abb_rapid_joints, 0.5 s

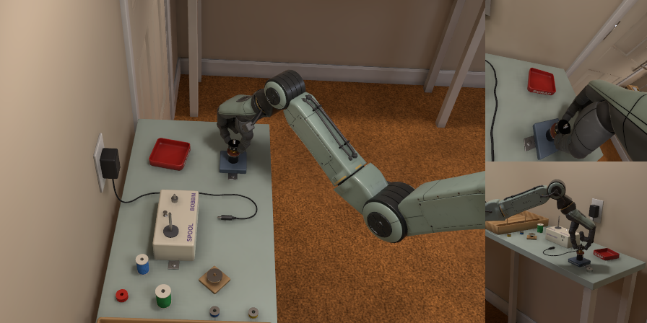R joints 20 33 83 1 -79 -2, 746 -215 78, 0 0 -100, 95 -31 0, 14, tips 20 32 148, 21 77 150, 8 52 87, -13 49 77. Torso joints 597. Camera 303 714 1051, 29 -64 -71, -89 -45 5
MoveAbsJ [19.8,33.1,83.1,1.1,-79.3,-1.9], vmax, fine, tool0;
g_MoveTo 13.5;
Set_thumb [19.7,31.9,148.4];
Set_index [21.0,77.1,150.0];
Set_middle [8.4,52.0,87.0];
Set_ring [-13.4,48.7,77.0];
Set_torso [597.1];

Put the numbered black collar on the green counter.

MoveAbsJ [21.0,36.5,85.1,1.9,-84.7,-2.9], vmax, fine, tool0;
g_MoveTo 0.0;
Set_thumb [20.2,41.7,146.1];
Set_index [22.0,67.1,148.0];
Set_middle [8.4,51.8,79.4];
Set_ring [-13.4,49.6,71.2];
